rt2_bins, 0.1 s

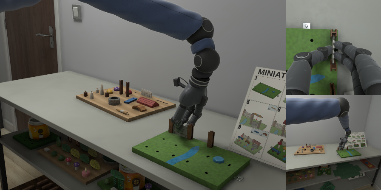R 345 -1057 57, 16 30 -94, 95 -30 7, 0, tips 0 -12 176, 15 9 178, -15 10 178. Base. Camera -589 -1388 475, 85 44 -30, 47 -88 2

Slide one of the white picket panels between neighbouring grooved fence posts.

0 128 128 128 128 128 128 255 128 119 132 128 136 131 128 135 131 128 128 128
